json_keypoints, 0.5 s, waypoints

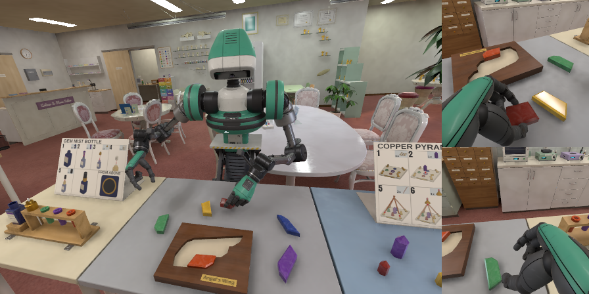R 466 -291 165, 24 53 -81, 91 -41 0, 29, tips 15 17 124, 15 77 126, 6 44 74, -10 40 66, -22 40 59. L 397 23 56, -10 -58 -81, -98 18 0, 20, tips 15 -22 124, 16 -71 125, 6 -43 65, -10 -41 58, -21 -39 53. Base. Camera 1053 173 579, -90 -23 -38, -22 97 -7
{"right": {"points": [437.2, -354.2, 262.6, 444.2, -280.8, 164.9, 488.4, -300.9, 165.0], "thumb": [15.1, 16.8, 124.3], "index": [14.6, 77.1, 125.8], "middle": [6.3, 43.6, 74.1], "ring": [-9.8, 40.2, 65.8], "little": [-21.6, 39.5, 59.1]}, "left": {"points": [409.8, 92.7, 153.5, 377.5, 26.9, 56.4, 417.0, 19.7, 56.4], "thumb": [15.0, -21.9, 124.2], "index": [15.9, -70.8, 125.1], "middle": [6.4, -43.4, 64.8], "ring": [-9.6, -40.8, 57.5], "little": [-21.1, -39.4, 52.5]}, "base": [0.0, 0.0, 0.000]}

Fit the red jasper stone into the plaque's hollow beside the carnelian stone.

{"right": {"points": [437.7, -354.5, 262.4, 444.4, -280.9, 164.7, 489.1, -301.3, 164.8], "thumb": [14.9, 16.6, 124.3], "index": [14.6, 76.9, 125.8], "middle": [6.3, 43.6, 74.3], "ring": [-9.9, 40.4, 65.3], "little": [-20.8, 39.6, 59.3]}, "left": {"points": [511.6, 55.1, 163.5, 493.5, -14.3, 66.4, 519.1, -16.2, 66.4], "thumb": [15.9, -33.4, 122.2], "index": [16.9, -58.8, 123.1], "middle": [6.4, -44.8, 62.7], "ring": [-10.2, -42.3, 56.0], "little": [-21.1, -40.4, 51.7]}, "base": [-0.1, -0.1, 0.000]}
